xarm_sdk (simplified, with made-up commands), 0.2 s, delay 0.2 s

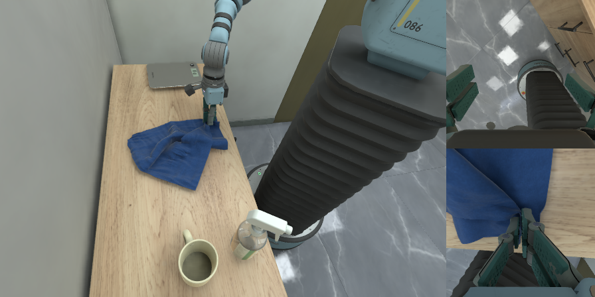R 224 -426 836, 6 5 -100, -75 -65 -7, 2. L 552 212 1004, 0 0 -100, 0 -100 0, 120. Camera 716 -206 1374, -59 -18 -79, -44 89 13
right.set_servo_cartesian([224.2, -426.1, 835.8, -175.8, -0.1, -49.0])
right.set_gripper_position(16)
left.set_servo_cartesian([552.0, 212.0, 1004.3, 180.0, 0.0, 0.1])
left.set_gripper_position(850)

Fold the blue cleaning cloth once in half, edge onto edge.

right.set_servo_cartesian([211.6, -436.0, 827.2, -176.7, 0.3, -49.0])
right.set_gripper_position(122)
left.set_servo_cartesian([552.0, 212.0, 1004.4, 180.0, 0.0, 0.1])
